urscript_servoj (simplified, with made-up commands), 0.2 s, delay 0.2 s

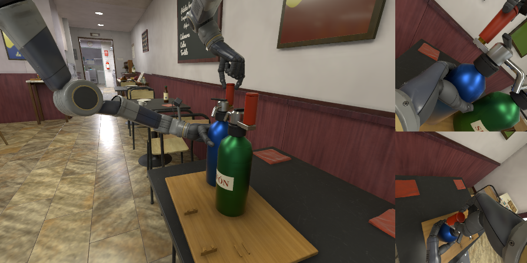R joints -12 91 -103 37 69 -103 122, 611 -41 355, 1 0 -100, 25 -97 0, 14, tips 14 26 124, 15 65 125, 7 45 63, -10 43 56, -22 42 51. L joints -13 30 19 33 85 -60 -34, 560 -55 174, -18 -96 -20, -98 18 1, 86, tips 15 7 123, 21 -95 125, 4 -94 127, -12 -94 123, -28 -93 108. Torso joints 717. Base. Camera 33 -382 409, 73 61 -32, 65 -76 2
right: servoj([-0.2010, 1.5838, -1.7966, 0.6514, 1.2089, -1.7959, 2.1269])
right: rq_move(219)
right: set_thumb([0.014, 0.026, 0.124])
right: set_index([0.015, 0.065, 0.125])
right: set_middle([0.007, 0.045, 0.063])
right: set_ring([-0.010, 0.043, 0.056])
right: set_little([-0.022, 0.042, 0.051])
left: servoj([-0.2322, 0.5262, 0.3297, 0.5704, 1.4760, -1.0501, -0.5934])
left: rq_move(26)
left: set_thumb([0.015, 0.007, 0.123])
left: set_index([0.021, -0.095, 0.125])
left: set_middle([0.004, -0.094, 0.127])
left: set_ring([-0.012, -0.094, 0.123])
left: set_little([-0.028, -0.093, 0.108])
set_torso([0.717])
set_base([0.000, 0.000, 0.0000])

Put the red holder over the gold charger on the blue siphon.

right: servoj([-0.3736, 1.5374, -1.7590, 0.2643, 1.2212, -1.8860, 2.1861])
right: rq_move(204)
right: set_thumb([0.015, 0.023, 0.124])
right: set_index([0.016, 0.069, 0.125])
right: set_little([-0.021, 0.041, 0.052])
left: servoj([-0.2338, 0.5247, 0.3300, 0.5732, 1.4766, -1.0486, -0.5966])
left: rq_move(65)
left: set_thumb([0.013, -0.040, 0.122])
left: set_index([0.021, -0.077, 0.126])
left: set_middle([0.005, -0.070, 0.123])
left: set_ring([-0.012, -0.085, 0.124])
left: set_little([-0.027, -0.087, 0.110])
set_base([0.000, 0.000, 0.0002])
